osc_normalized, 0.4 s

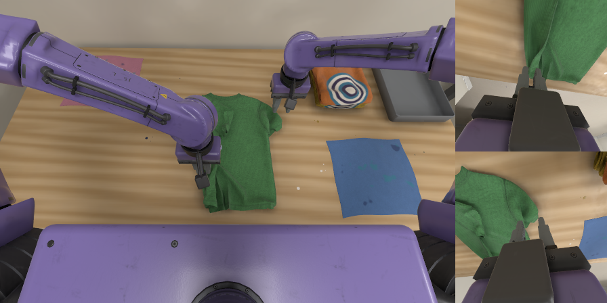R 511 -167 93, 0 0 -100, -1 -100 0, 30. L 302 64 116, -7 0 -100, -1 -100 0, 14. Base. Head 0 66. Camera 110 0 654, 41 0 -91, 0 -100 0

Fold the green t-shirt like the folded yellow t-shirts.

[0.000, 0.000, 0.000, 0.000, 0.000, 0.000, 0.36, -0.209, -0.074, -0.171, -0.002, 0.078, 0.000, 0.71, 0.000, 0.000, 0.000, 0.000, 0.000]
